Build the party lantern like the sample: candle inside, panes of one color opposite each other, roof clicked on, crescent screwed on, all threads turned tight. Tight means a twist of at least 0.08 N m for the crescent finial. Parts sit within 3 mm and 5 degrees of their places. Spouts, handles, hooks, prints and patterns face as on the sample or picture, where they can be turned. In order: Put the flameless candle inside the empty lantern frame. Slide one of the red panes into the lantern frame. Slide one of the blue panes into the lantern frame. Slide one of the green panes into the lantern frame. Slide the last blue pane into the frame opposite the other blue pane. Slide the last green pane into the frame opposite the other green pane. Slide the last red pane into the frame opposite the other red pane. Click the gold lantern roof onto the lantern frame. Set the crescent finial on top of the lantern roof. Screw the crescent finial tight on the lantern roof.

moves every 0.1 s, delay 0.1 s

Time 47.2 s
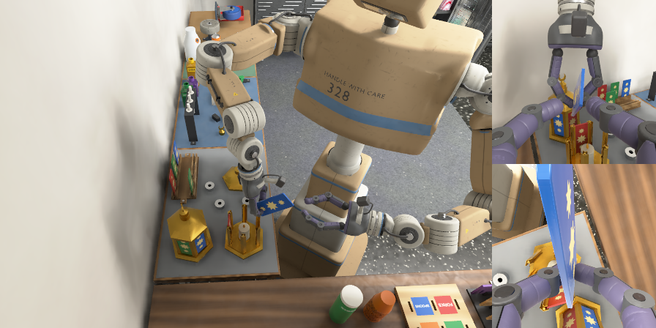C550 R515693370519597487465495406000t500491646i500505644e487613432 L544675360406509534534499594020t500519646i500482647e662675362

hold
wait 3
R502500504
R502500505 L502499503
R501500505
hold
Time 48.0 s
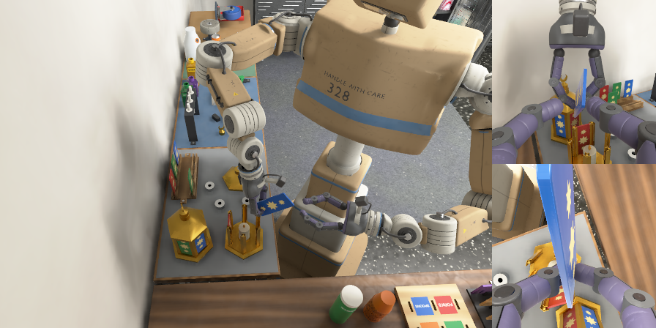C550 R515693371519597487465495406000t500491646i500505644e487613432 L544675360406509533533500594020t500519646i500482647e662675362

hold
L500501505497500501500
L499503508495500502500
L497505511493500502500
L495506513492500502500
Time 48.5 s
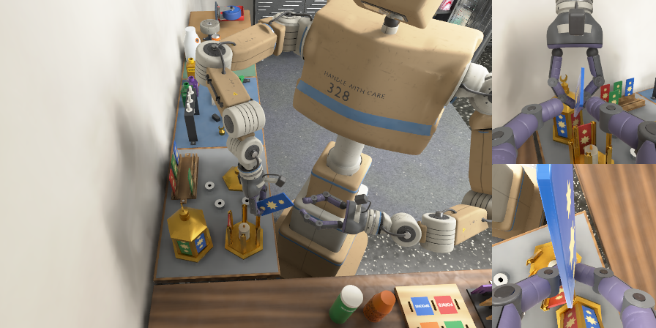C550 R515693371519597488465495406000t500491646i500505644e487613432 L544676362406509533533504594020t500519646i500482647e662676363

L492505513493500502500
L488504512495500502500
L485504510
L483502508t500495500i500505500
L485501507
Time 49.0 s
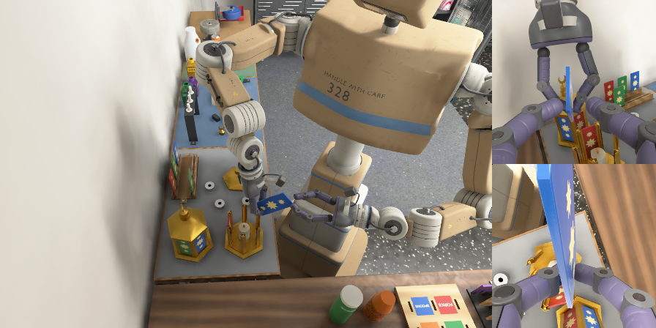C550 R515693371519597487465495406000t500491646i500505644e487613432 L538679367406509532533515593020t500519646i500482647e658678365

L488501507499500500500t500495500i500505500
L492500505t500495500i500505500
L496500504t500495500i500505500
Lt500495500i500506500
Lt500495500i500501500
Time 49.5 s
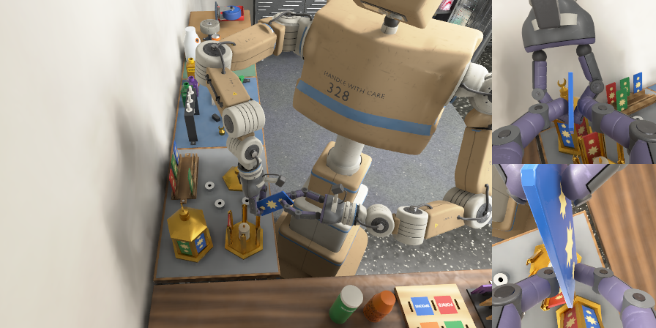C550 R515693371519597487465495406000t500491646i500505644e487613432 L532679369406509532533515593006t500511646i500489647e652679366

L501499501t500495500
Lt500496498i500508496
Lt500493496i500517492
Lt500490494i500523489
Lt500489494i500520490
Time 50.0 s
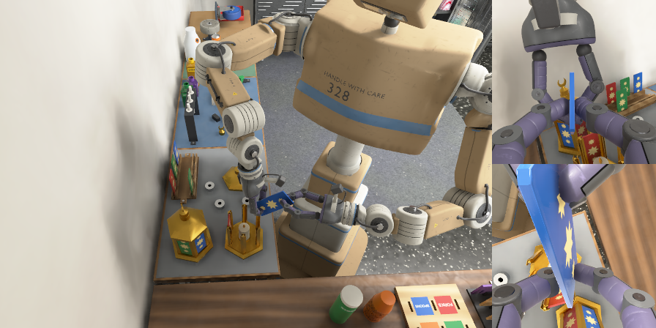C550 R515693371519597487465495406000t500491646i500505644e487613432 L532679369406509532533515593000t500507646i500492646e652679366

L503501501i500519491
L505504500500500499500
L508508498501499498500
L510512496501499498500
L511518495500500497500
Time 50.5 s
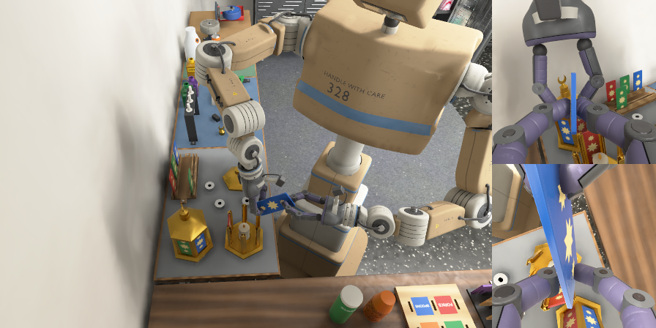C550 R515693371519597487465495406000t500491646i500505644e487613432 L533681368406510531532514594000t500507645i500492646e654679366

L510524494500500495500
Rt500521489i500475485 L507527495501500495500
L503528496501500495500
L499529498501500495500
L495528501500499495500
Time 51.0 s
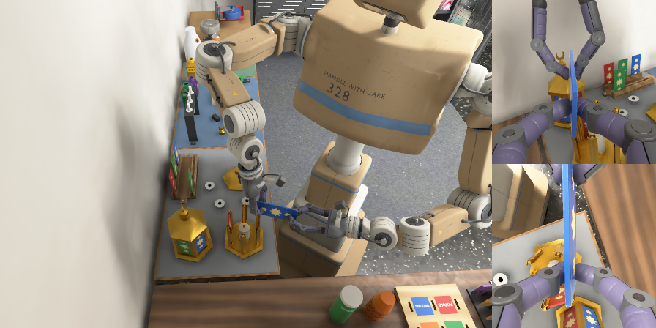C550 R515693371519597488465495406000t500491646i500505644e487613432 L536696364407517531533510594000t500507645i500492646e654679366

L491526504500499495500
L487525505501500495500
L483522507501500495500
L481519509500500495500
L480514511500500495500
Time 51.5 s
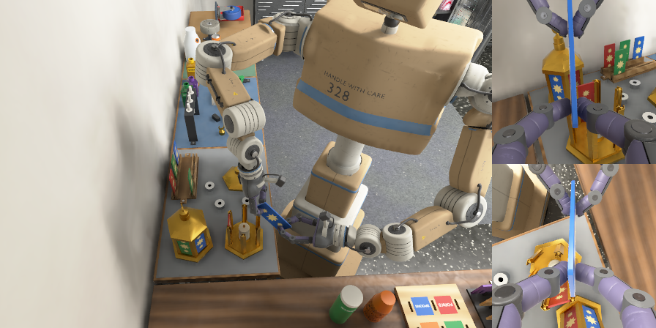C550 R515693371519597488465495406000t500491646i500506644e487613432 L529710366408524531534506594000t500507645i500492646e644679368

L481510511500500495500
Ri500473484 L484506509500500496500
L487503508500500497500
R502500503 L492500507500500498500
L497499506t500491496i500514494
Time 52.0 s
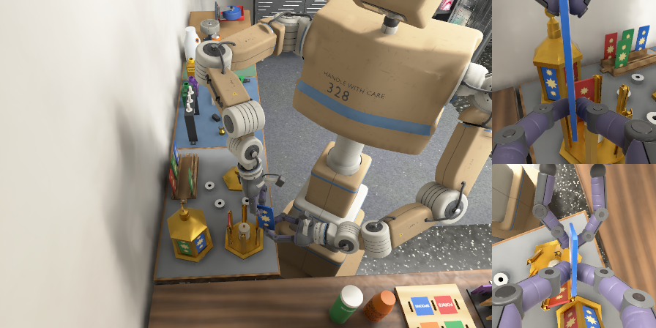C550 R515693371519597488465495406000t500492645i500506645e487613432 L519715370410530532534503594000t500507645i500492646e634677369

L500499504t500497499i500505498
Lt500501500i500499500
Lt500503500i500497500
L502498502t500505500i500495500
Rt500519490i500472483 Lt500510500i500491500
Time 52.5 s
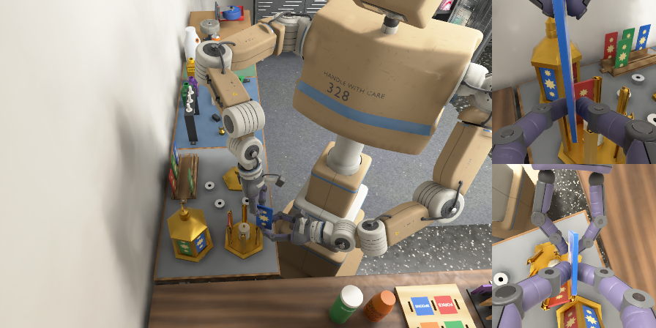C550 R515693371519597488465495406000t500492645i500506645e487613432 L519715370410531532534503594004t500509646i500489647e633677369

Li500491499
Lt500505500i500495500
hold
hold
Li500501500
L505498501
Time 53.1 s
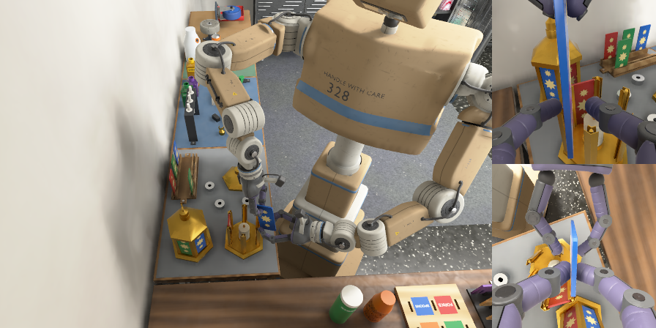C550 R515693371519597487465495406000t500492646i500506645e486613432 L518715370410531532534503594021t500518646i500481647e633677369

L510496499
L516494497
L522492496
L531484494502500499500e521495485
Ri500472482 L539475493503501498500
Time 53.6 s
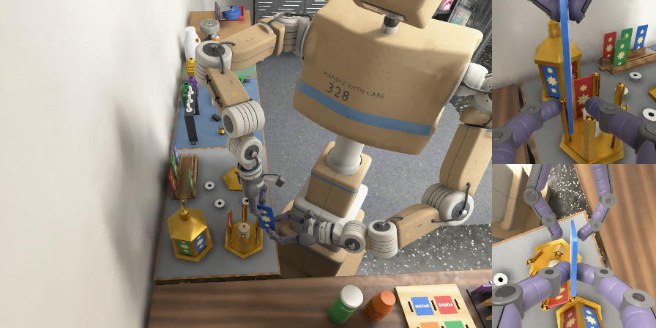C550 R515693371519597487465495406000t500492646i500506645e486613432 L528711367410531532534502594020t500518646i500482646e644678367

L543467495504502498500
L542462497505503497500
R501500504500498500500 L541460499506504497500
R500500504501494500500 L539461500506504498500
R498500504501489501500 L538461501505503498500
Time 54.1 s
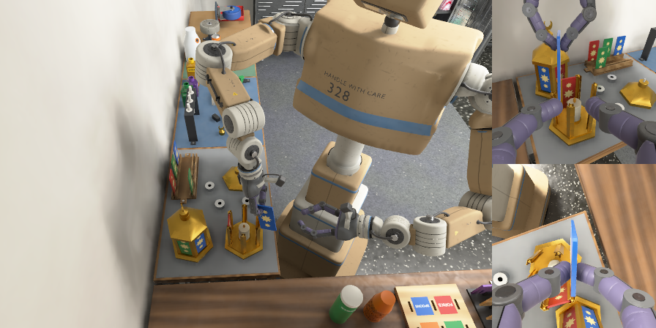C550 R515693371520597489469495405000t500492646i500506645e487612432 L550691365414533538537492592020t500518646i500482646e663673360

R497500504501486502500 L536462501505503497500
R497500506501484502500 L535462501505503497500
R497500506501484501500 L535463501505503497500
R496500505501484501500 L534463502505504497500
R496500505500484502500 L534462502506504497500
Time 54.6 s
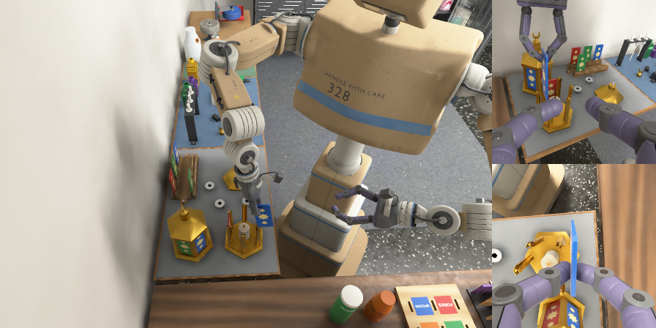C550 R512693372519598496498496400000t500492646i500506645e490610429 L569672365417535544541482590020t500518646i500482646e677664354

R496500506500484502500 L533463502506503497500
R497501506501484502500 L534465502505503497500
R497502506501483502500 L539470502506504497500
R497504507500484502500i500471481 L541477502507504497500
R496510507500484501500 L540486503507504496500
